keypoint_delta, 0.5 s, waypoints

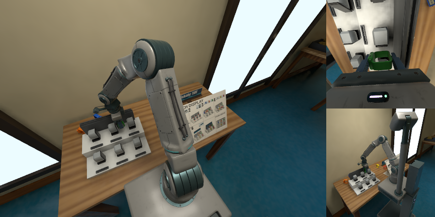R -266 616 439, 0 100 0, -40 0 92, 60. Base. Camera 787, 0 74 67, 100 0 0

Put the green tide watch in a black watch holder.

R505533505496500511506500490 B500500500
